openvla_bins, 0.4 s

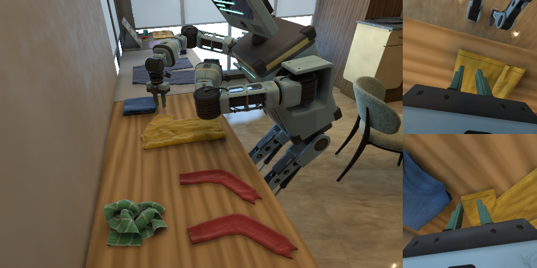R -214 -155 1303, 5 84 54, 93 16 -33, 32. L 54 -134 1243, 4 84 55, 22 53 -82, 27. Base. Camera 1445, -4 -84 -55

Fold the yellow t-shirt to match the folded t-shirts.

125 137 128 130 122 125 74 130 126 145 128 128 128 63 128 128 128
